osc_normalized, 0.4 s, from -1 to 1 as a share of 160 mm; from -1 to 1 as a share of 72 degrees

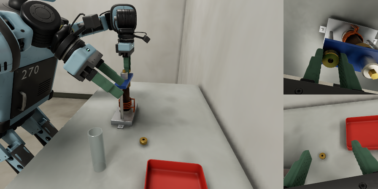R 527 -260 1100, 73 14 -67, 18 -98 0, 70. L 487 64 1047, 0 1 -100, 0 -100 -1, 27. Base. Camera 628 -630 1251, -10 90 -42, 99 11 1

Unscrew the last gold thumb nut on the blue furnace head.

[0.000, 0.000, 0.000, 0.000, 0.000, 0.000, -0.28, 0.003, 0.001, 0.007, -0.004, -0.014, 0.664, 1.00, 0.000, 0.000, 0.000]
